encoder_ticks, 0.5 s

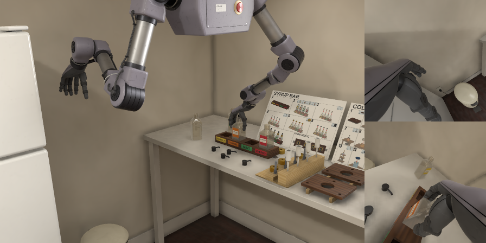R joints -31 29 87 33 -20 -5, 253 -455 110, 0 0 -100, 100 1 0, 63, tips 15 7 125, 24 85 126, 5 85 126, -14 84 122, -37 90 109. L joints -5 20 128 15 -84 13, 430 331 397, 0 0 -100, -100 0 0, 96, tips 15 12 123, 26 -105 124, 5 -106 125, -16 -106 122, -40 -102 103. Torso joints 733. Base. Camera -948 954 703, 73 -62 -29, -66 -75 -4
1694,2373,3043,2423,1821,1989,63,15,7,125,24,85,126,5,85,126,-14,84,122,-37,90,109,1988,2281,3509,2220,1088,2191,96,15,12,123,26,-105,124,5,-106,125,-16,-106,122,-40,-102,103,733,0,0,2048

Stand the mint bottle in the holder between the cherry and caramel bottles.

1676,2385,3071,2399,1815,2029,83,15,-3,125,25,96,126,5,97,126,-15,97,122,-40,101,103,1988,2280,3509,2219,1088,2191,96,15,12,123,26,-105,124,5,-106,125,-16,-106,122,-40,-102,103,733,0,0,2048
